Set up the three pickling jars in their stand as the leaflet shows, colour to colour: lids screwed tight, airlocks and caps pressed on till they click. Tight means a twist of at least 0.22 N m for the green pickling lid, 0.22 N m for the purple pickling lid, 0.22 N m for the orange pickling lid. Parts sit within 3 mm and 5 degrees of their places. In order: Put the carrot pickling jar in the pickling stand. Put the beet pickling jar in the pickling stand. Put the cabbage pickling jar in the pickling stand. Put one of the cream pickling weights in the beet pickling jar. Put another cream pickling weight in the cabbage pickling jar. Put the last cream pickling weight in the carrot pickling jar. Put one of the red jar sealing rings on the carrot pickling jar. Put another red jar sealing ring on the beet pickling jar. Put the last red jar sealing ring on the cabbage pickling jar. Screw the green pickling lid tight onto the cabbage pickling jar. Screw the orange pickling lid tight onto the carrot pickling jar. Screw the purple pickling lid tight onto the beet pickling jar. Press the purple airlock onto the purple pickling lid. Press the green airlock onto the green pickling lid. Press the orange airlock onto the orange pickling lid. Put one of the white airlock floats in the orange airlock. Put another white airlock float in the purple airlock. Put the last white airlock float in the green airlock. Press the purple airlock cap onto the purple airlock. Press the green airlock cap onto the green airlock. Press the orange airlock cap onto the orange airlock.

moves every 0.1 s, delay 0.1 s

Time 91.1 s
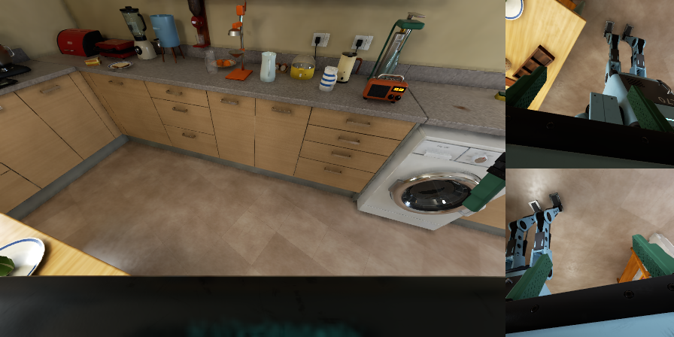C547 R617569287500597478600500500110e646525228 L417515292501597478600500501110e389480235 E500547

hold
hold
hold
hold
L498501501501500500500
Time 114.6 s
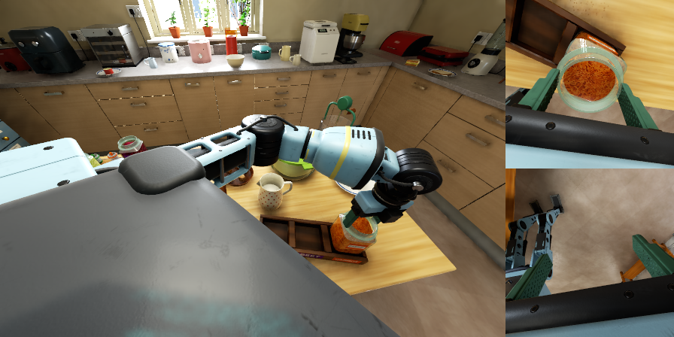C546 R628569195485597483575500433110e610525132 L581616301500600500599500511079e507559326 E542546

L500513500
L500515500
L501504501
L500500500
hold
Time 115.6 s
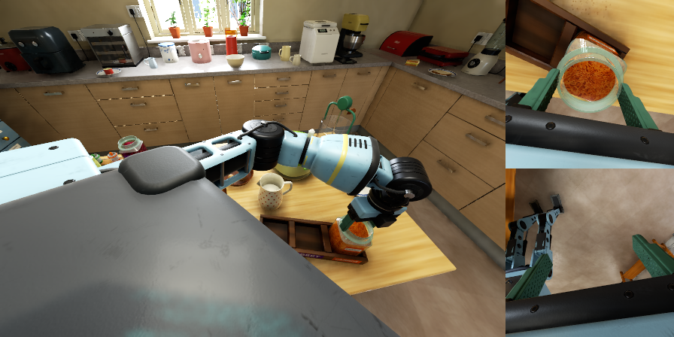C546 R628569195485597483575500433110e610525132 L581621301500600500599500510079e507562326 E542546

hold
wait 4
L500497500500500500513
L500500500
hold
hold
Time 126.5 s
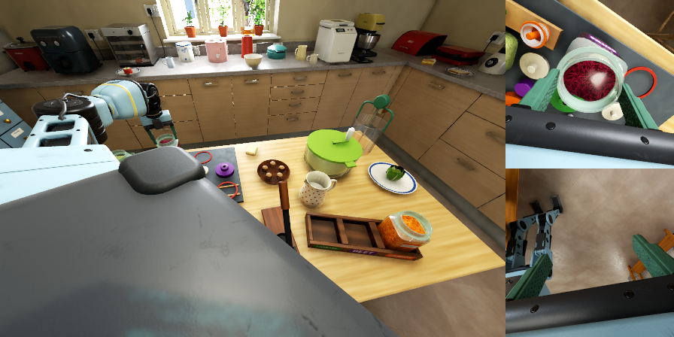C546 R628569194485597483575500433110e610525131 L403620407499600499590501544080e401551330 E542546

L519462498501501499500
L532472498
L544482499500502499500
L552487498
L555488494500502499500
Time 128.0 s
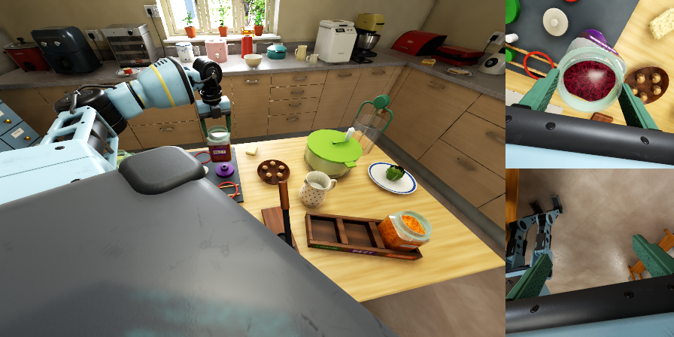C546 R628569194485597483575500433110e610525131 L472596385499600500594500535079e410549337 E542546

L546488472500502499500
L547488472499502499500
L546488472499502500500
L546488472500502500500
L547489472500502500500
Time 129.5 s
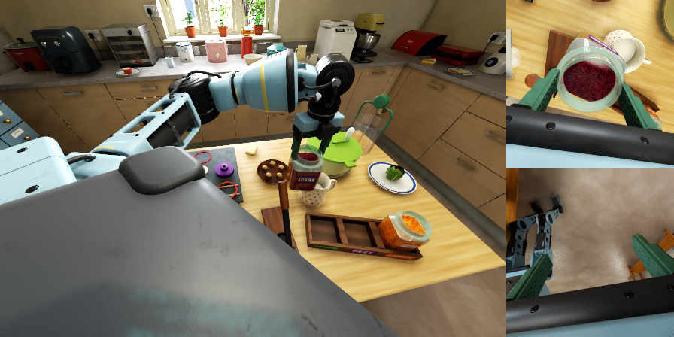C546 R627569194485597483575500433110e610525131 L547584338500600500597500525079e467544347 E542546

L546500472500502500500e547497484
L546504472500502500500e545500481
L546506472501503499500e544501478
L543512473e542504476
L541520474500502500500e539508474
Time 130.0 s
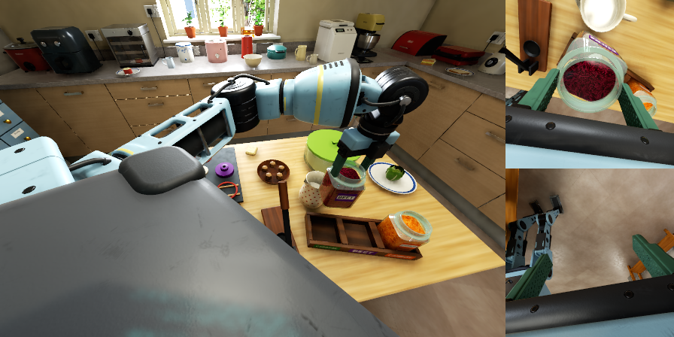C546 R627569194485597483575500433110e610525131 L572587323500600500598500520080e493543337 E542546

L539524476500502500500e537509471
L536529478500502500500e534512470
L533529480500502500500e530513470
L527527483500502500500e526513472
L520521487e520509476
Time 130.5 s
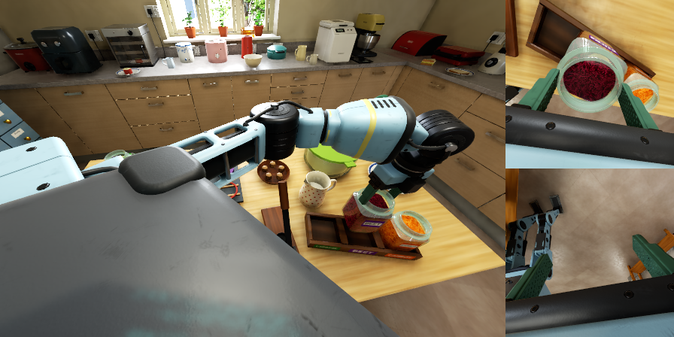C546 R627569194485597483575500433110e610525131 L592603311500600500599500517080e512549322 E542546

L512513493500501500500e512505483
L506508496e507504490
L502503499e503502496
Le500500499
hold
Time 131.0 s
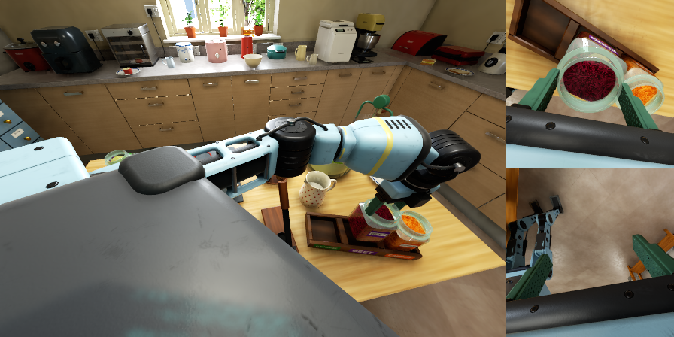C546 R628569194485597483575500433110e610525132 L597610308500600500599500516079e519553314 E542546

hold
L499502499
L498506498500501500500
L498509498
L499509500
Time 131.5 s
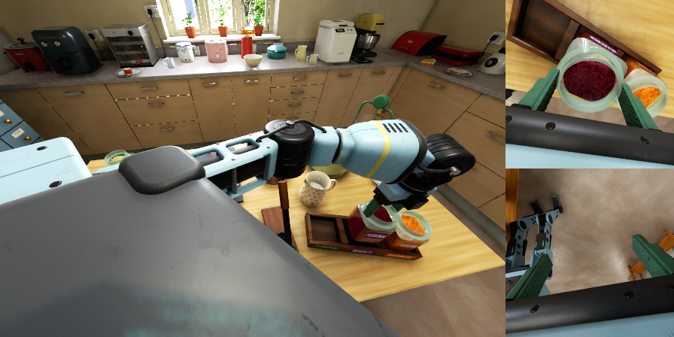C546 R628569195485597483575500433110e610525132 L596612307500600500599500515080e519555314 E542546

L499510500
L499510499
L500509499
L500509500
L500508500
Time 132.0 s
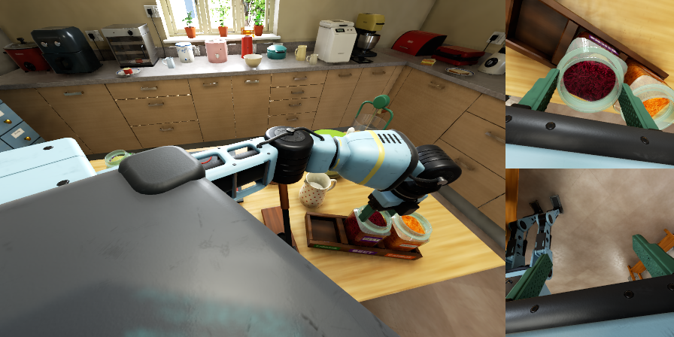C546 R628569195485597483575500433110e610525132 L596619307500600500599500515080e519558313 E542546

L499506500
hold
hold
L500500500
hold
L500497500500500500500
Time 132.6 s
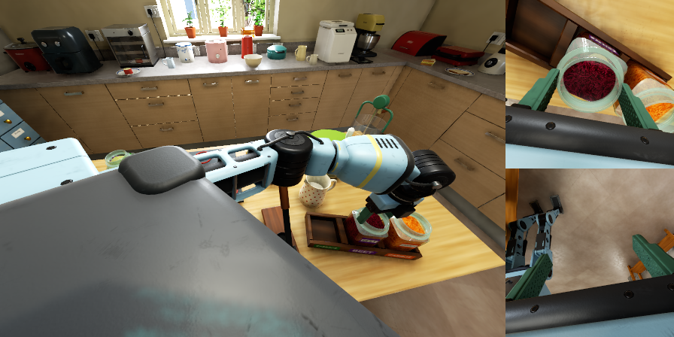C546 R628569195485597483575500433110e610525132 L597622307500600500599500515080e519560313 E542546

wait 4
L500497500500500500500
hold
hold
hold
L500500500500500500513
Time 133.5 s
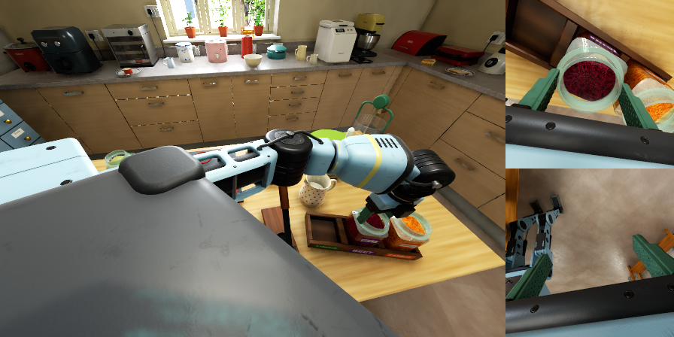C546 R628569195485597483575500433110e610525132 L596622307500600500599500515080e519560313 E542546

hold
hold
hold
L499500500
L500495500
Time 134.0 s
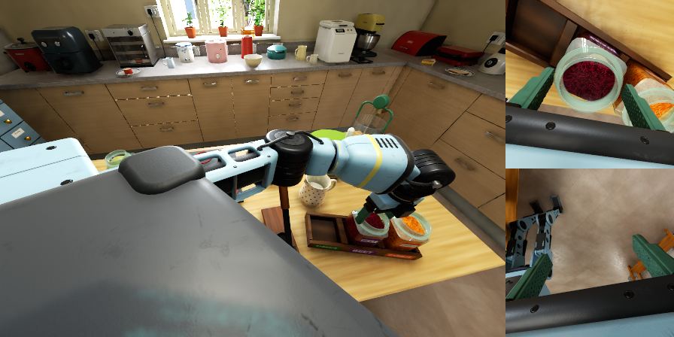C546 R628569195485597483575500433110e610525132 L597622307500600500599500515093e519560313 E542546

L500489501500500500510
L498482504
L494478509500499500500
L487484521500498500500
L479493533500498500500
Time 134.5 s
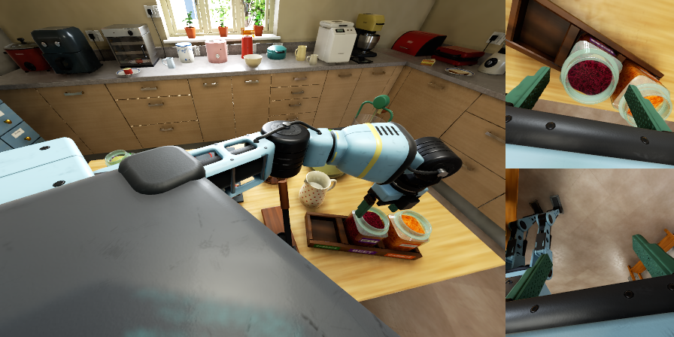C546 R628569195485597483575500433110e610525132 L595614310501600500599499516103e517556316 E542546

L473499541500497500500
L471499544500497500500
L468500545500497501500
L466500542499497501500
L463500538499497500500
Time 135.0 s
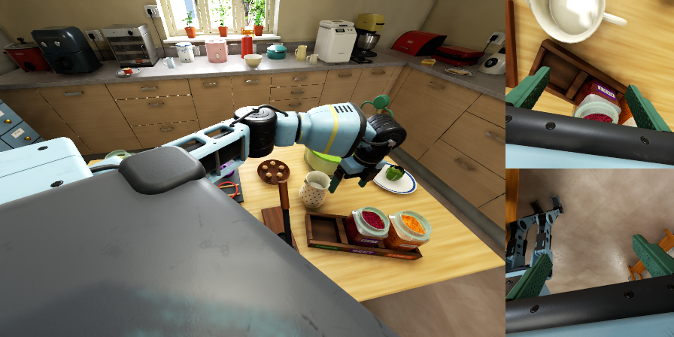C546 R628569195485597483575500433110e610525132 L580613333500600500598500521103e503556330 E542546

L458499535500497500500
L454499529500496500500
L451500524500496500500
L449500519500497500500
L448499515500497501500
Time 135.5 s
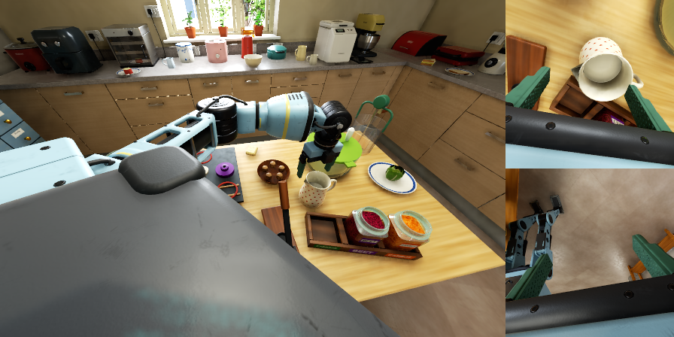C546 R628569195485597483575500433110e610525132 L556613350501600500596499527103e480556343 E542546

L447499511500497501500
L446500509500497500500
L446500507500497500500
L446500507499497501500
L446500507499497501500
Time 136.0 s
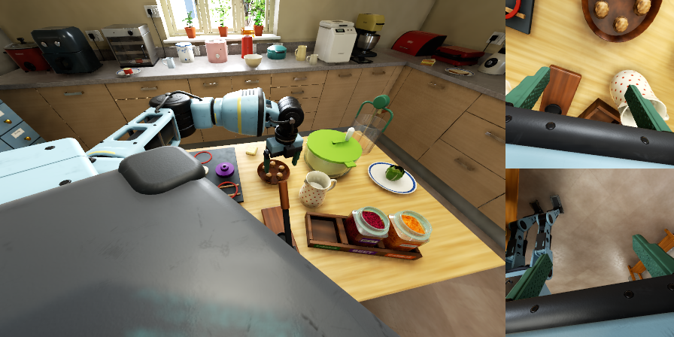C546 R628569195485597483575500433110e610525132 L527613355501600501595499532103e451555348 E542546

L446500507500497500500
L446499507500497500500
L446499507500497501500
L446500507500497501500
L446500507499496500500
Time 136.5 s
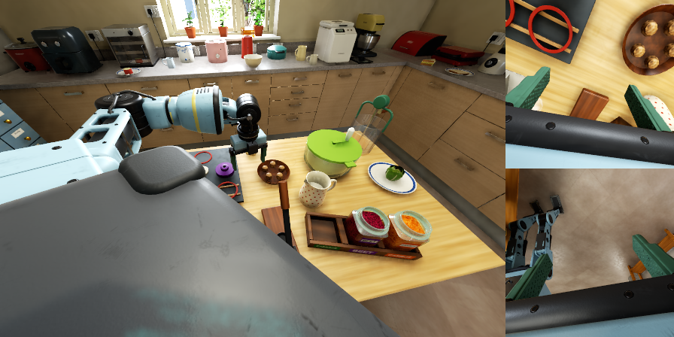C546 R628569195485597483575500433110e610525132 L497613360500600501593500538103e423553343 E542546

L446500507499496500500
L446499507500497500500
L446499507500497500500
L446500507500497500500
L446500507500497500500
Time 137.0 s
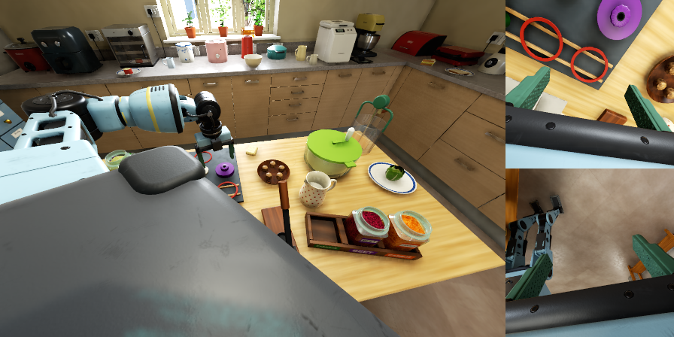C546 R628569195485597483575500433110e610525132 L468613364501600500590499544103e400548330 E542546

L446500507500497501500
L446499508500497501500
L446499507500497500500e478494473
L446500507500497500500
L446500507500497500500
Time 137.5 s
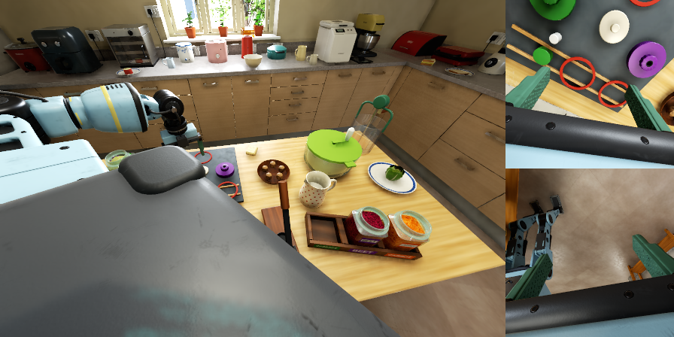C546 R628569195485597483575500433110e610525132 L438613368500600500588500548103e385543315 E542546

L446500507500497500500
L446499507501497500500
L446499507500497500500
L446500507500497500500
L446500507500497501500e495500489
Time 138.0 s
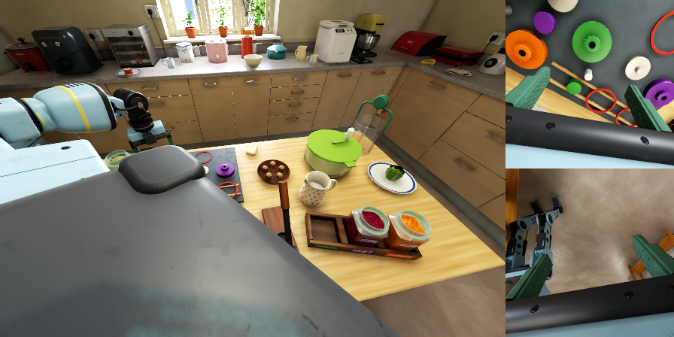C546 R628569195485597483575500433110e610525132 L409613373501600500585499553103e378540304 E542546

L446500507500496501500e496503491
L447499507
L446499507501497500500
L447500507501497500500
L449500507500497501500
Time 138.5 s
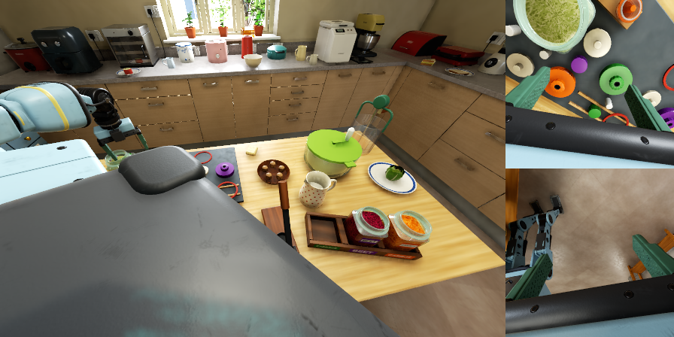C546 R628569195485597483575500433110e610525132 L379612377501600500581499558103e376540300 E542546

L457500506500497501500
L466500505
L477500503
L487500502500499501500
L494500501
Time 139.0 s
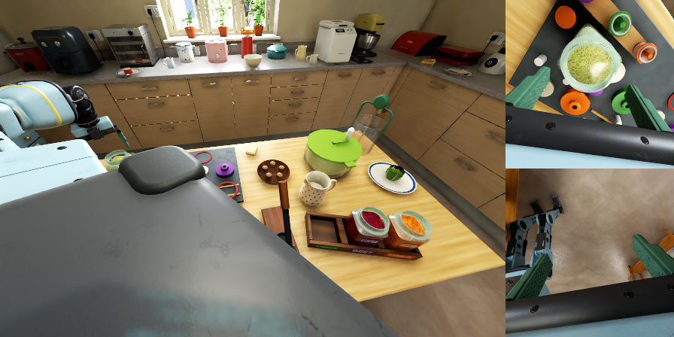C546 R628569195485597483575500433110e610525132 L360613379500600500579500561103e379541305 E542546

hold
hold
hold
L500505501
L500511502
L500517502
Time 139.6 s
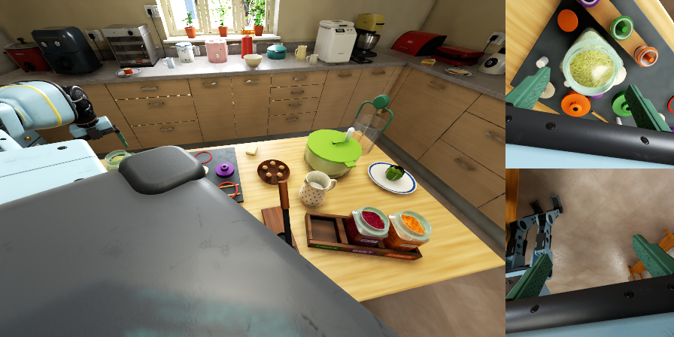C546 R628569195485597483575500433110e610525132 L360613380500600500579500561103e379542306 E542546

L500519501
L500516501
L500511501
L500506500
hold
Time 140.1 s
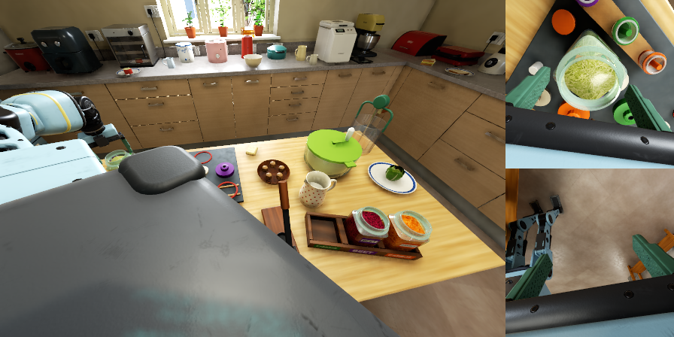C546 R628569195485597483575500433110e610525132 L360622380500600500579500561103e381544309 E542546

hold
L500500500500500500467
hold
hold
hold
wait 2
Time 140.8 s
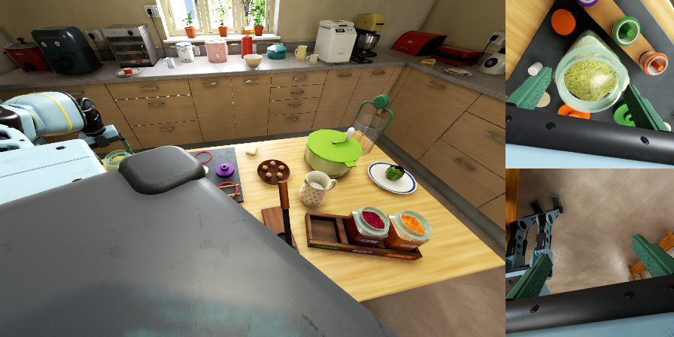C546 R628569195485597483575500433110e610525132 L360622380500600500579500561091e381544309 E542546

hold
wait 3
L500493500
L500485500e497499494
L500470500e495497490
L501454499
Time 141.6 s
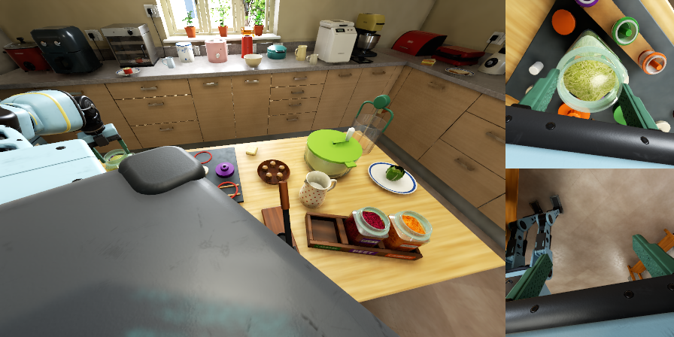C546 R628569194485597483575500433110e610525131 L360620380500600499579501561079e381543308 E542546

L503448499
L507451498
L519462498501501499500
L531473496e494495487
L543485494500502500500e494499488
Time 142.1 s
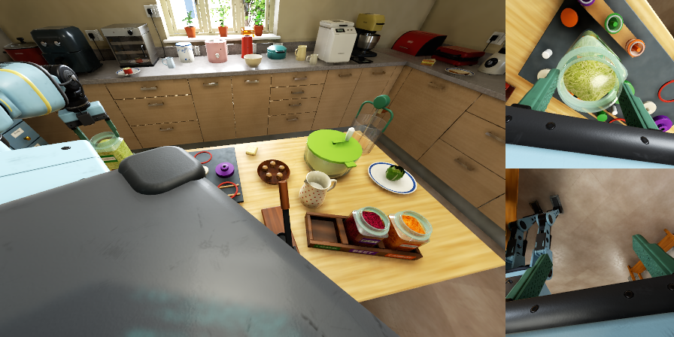C546 R628569194485597483575500433110e610525131 L363597379500600500579501561079e378538303 E542546

L550490493
L554493492500502499500
L554494492
L554493493500502499500
L554493493e502503505
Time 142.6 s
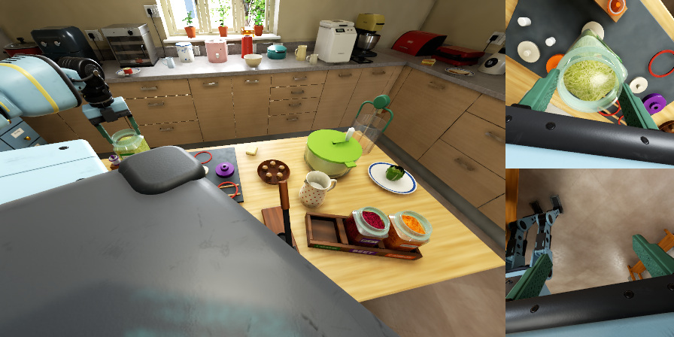C546 R628569195485597483575500433110e610525132 L389593376500600500581500559079e376537298 E542546

L555493493500502500500e504505510
L554494493500502500500
L553494492500502499500
L555493492499502499500
L555493492499502500500
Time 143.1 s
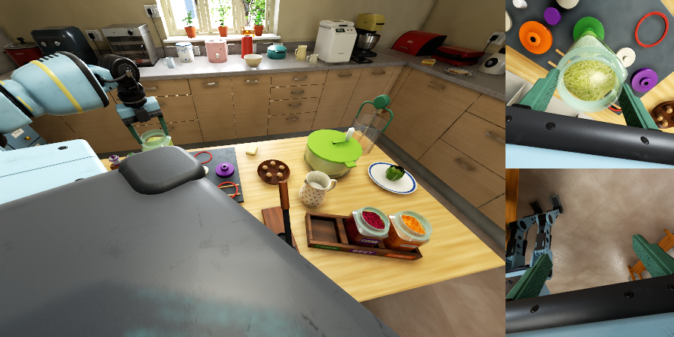C546 R628569195485597483575500433110e610525132 L418591371500600500583500556079e378538303 E542546

L553493493500502500500
L554493493
L553493492500502500500
L553494492
L554494492500502500500
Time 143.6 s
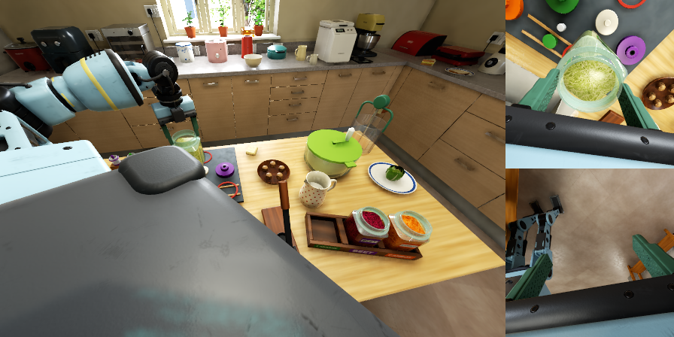C546 R628569195485597483575500433110e610525132 L447589367500600500584500554079e387541317 E542546

L554493493500502499500
L554493492500502499500
L554493492500502500500e538508529
L553494492500502500500e541505527
L553493493500502499500e543505524
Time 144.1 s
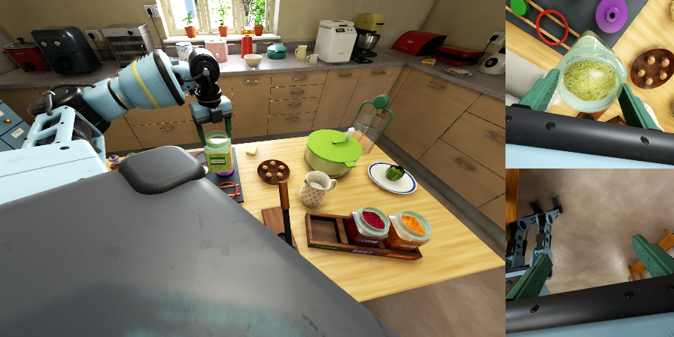C546 R628569195485597483575500433110e610525132 L476587363499600500586501551079e405547334 E542546

L553493492e546505522
L554493492500502500500e548503520
L553494492500502500500e549502516
L553493492500502500500e549499512
L554493492500502499500e549491509
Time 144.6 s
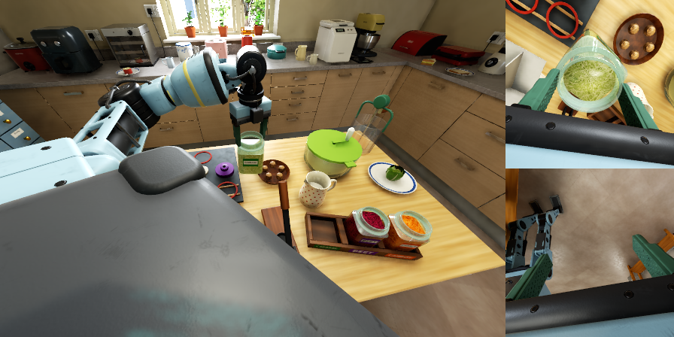C546 R628569194485597483575500433110e610525132 L505584358499600500588501548079e430549345 E542546

L553494492500502500500e548490506
L553493492e549488503
L551494492500502500500e546486499
L548494491e544488496
L543495483500502499500e540494495
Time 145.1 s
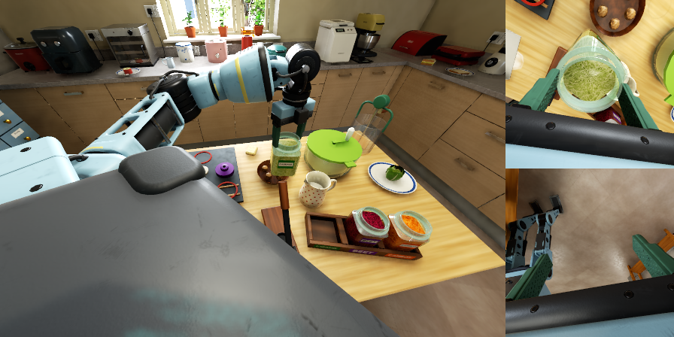C546 R628569195485597483575500433110e610525132 L533583354499600500589501545079e457544348 E542546

L539497473e536497493
L533497464500502500500e532498492
L530496457e530497491
L526501453500502500500e528501491
L525505453500502500500e528503490
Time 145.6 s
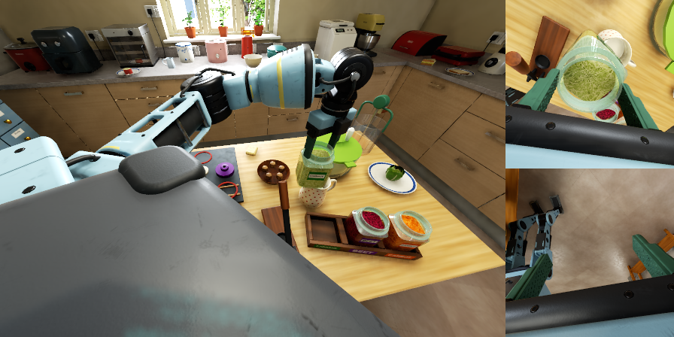C546 R628569195485597483575500433110e610525132 L554582338500600500591500542079e477543344 E542546

L522515457500502500500e526507490
L519526462500502500500e523513490
L515535470500502500500e518517490
L511538477500502500500e514519491
L507535484e510518493
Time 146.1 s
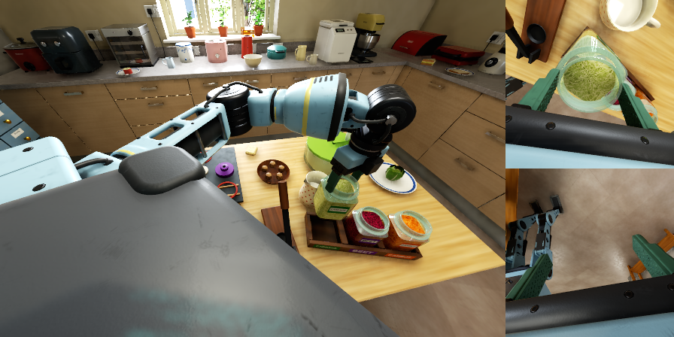C546 R628569195485597483575500433110e610525132 L565594317501600500592500539079e490549339 E542546

L505529489500501501500e507515495
L503518494e504509497
L501509497e501505499
L500502499e500501500
L499499499
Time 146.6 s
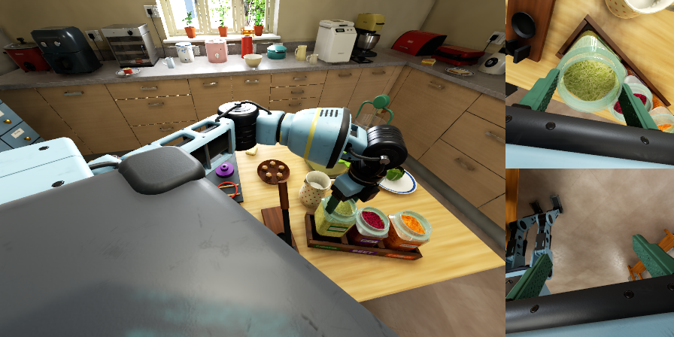C546 R628569194485597483575500433110e610525132 L568609311500600500593500538079e493556336 E542546

hold
hold
L500501500
L499507500500499500500
L499510500
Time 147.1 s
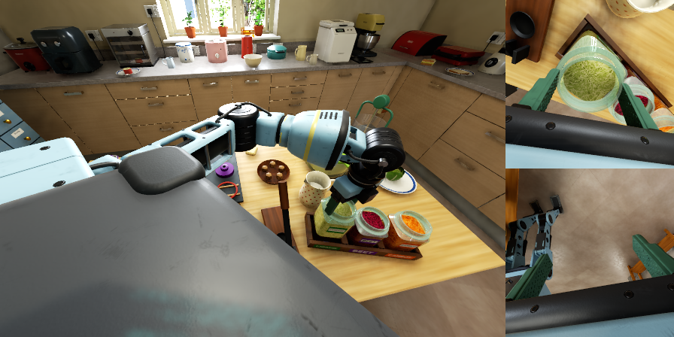C546 R627569194485597483575500433110e610525132 L568611311500600500593500538079e493556336 E542546

L499509500
L500509500
L499510499
L500510500
L500510500
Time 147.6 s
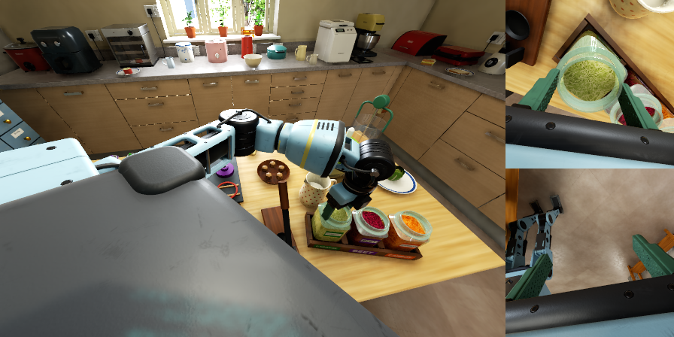C546 R627569194485597483575500433110e610525132 L567618311500600500592500538079e493560336 E542546

L500508500
L499506500
L499501500
L499500500
hold
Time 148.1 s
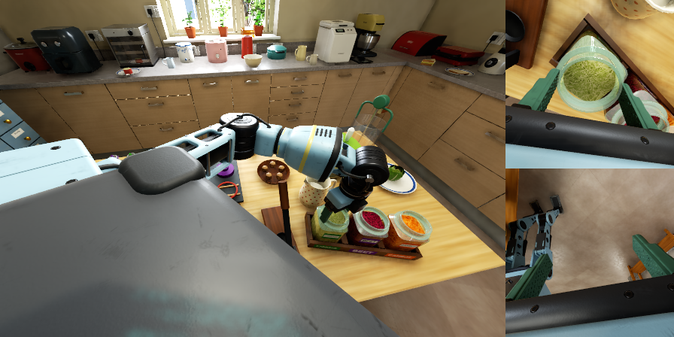C546 R628569195485597483575500433110e610525132 L568622311500600500592500538079e493562336 E542546

hold
L500497500500500500500
hold
hold
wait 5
L500500500500500500513
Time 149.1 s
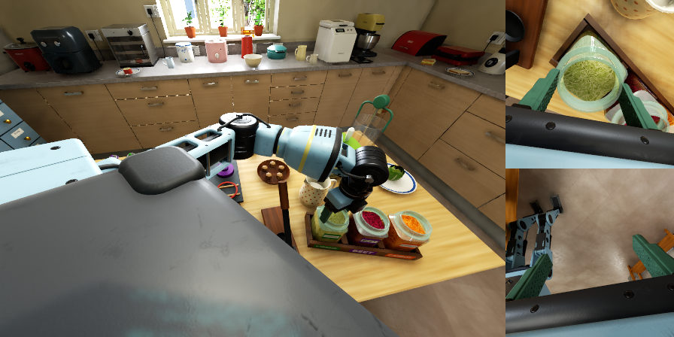C546 R627569194485597483575500433110e610525132 L567621311501600500592499538079e493562336 E542546

hold
hold
hold
L499499500
L499495500500500501500
L500488501
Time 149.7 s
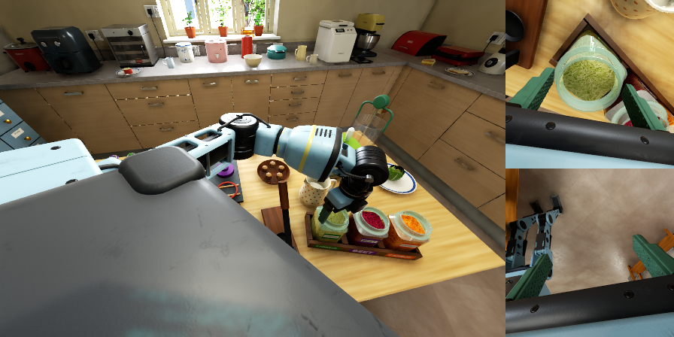C546 R628569194485597483575500433110e610525132 L567621311501600500592499538092e493562336 E542546

L498481503
L494478509500501500500
L485485521500502500500
L477494532500502500460
L472499539499503500460
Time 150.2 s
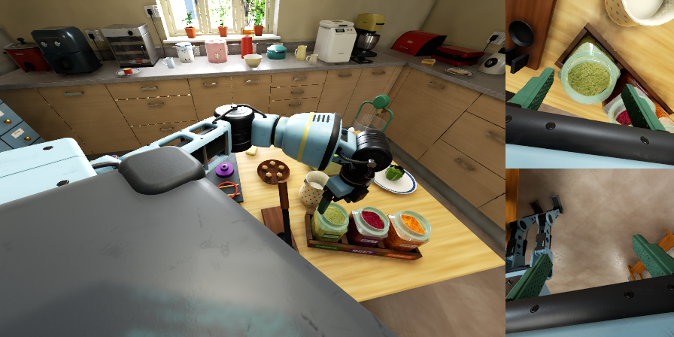C546 R628569195485597483575500433110e610525132 L564613316500600500593500537092e489558339 E542546

L470500543499504500460
L468501544500504500465
L468501544500503500500
L469502544500503500500
L469503544500503500500
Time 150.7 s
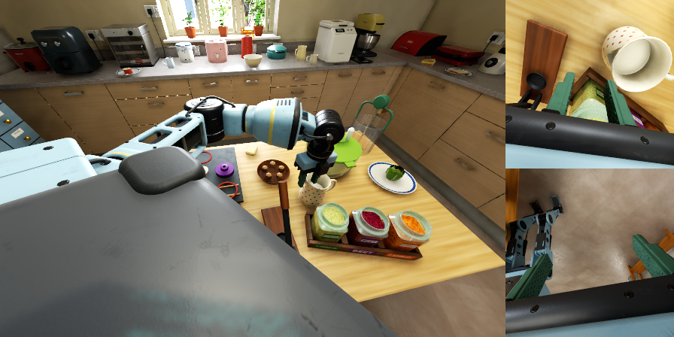C546 R628569194485597483575500433110e610525132 L548613339500600500595500531041e470557346 E542546

L468504544500503500500
L468505544501504500500
L469507544501504500500
L468509542500503500500
L463511536500503500500
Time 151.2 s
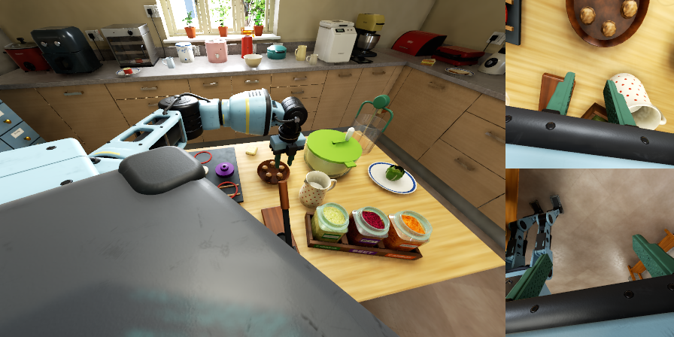C546 R628569194485597483575500433110e610525132 L532616363500600500597500524041e455557348 E542546

L458512529500504500500
L454512522501504500500
L451512517501503500500
L449513512500503500500
L448512510500504500500
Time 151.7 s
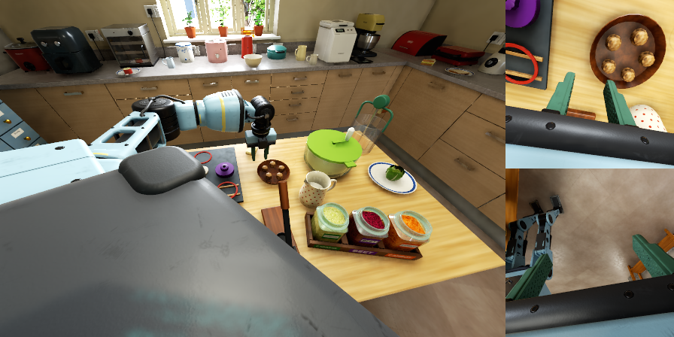C546 R628569194485597483575500433110e610525132 L508623378500600500598500518041e437558346 E542546

L447512508500504500500
L448512507500503500500
L448512506500503500500
L447512506500503500500
L447512507500504500500
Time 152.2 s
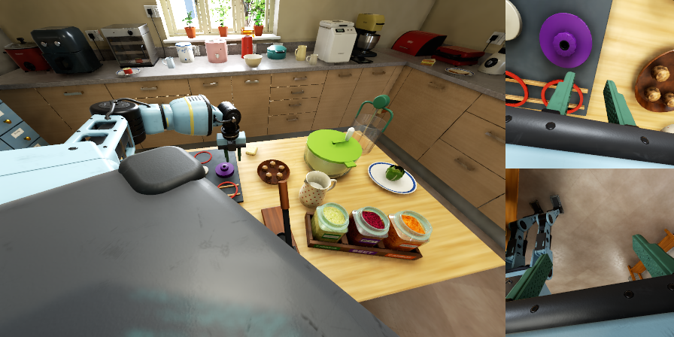C546 R628569194485597483575500433110e610525132 L480630383500600500599500511041e417557340 E542546

L448512507500504500500
L449512506500503500500
L451511506500503500500
L459509505500503500500
L468507504
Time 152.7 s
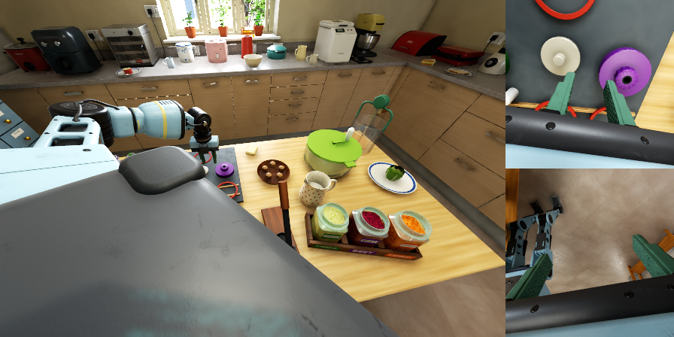C546 R628569194485597483575500433110e610525132 L452636386500600500600500505041e403553332 E542546

L478505503501501501500
L487502502
L495501501
hold
L500500500
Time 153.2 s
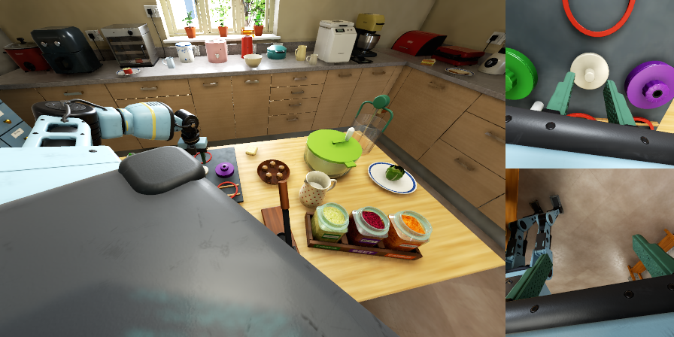C546 R628569194485597483575500433110e610525132 L442639388500600500600500503041e399552330 E542546

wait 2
L500501499
L501506498
L501513497
L501518497
L500520498
